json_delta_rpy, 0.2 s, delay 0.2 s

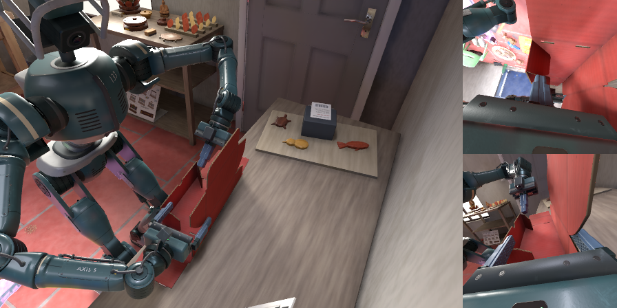R 495 -100 77, -12 99 -8, 99 12 -2, 107. L 416 80 86, -4 -71 -70, 100 -6 0, 0. Base. Camera 843 -484 742, -37 65 -66, 86 51 2

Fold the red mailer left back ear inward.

{"left": {"position": {"x": 25.0, "y": 40.2, "z": -0.6}, "rotation": {"roll": -3.0, "pitch": 0.0, "yaw": 1.2}}}
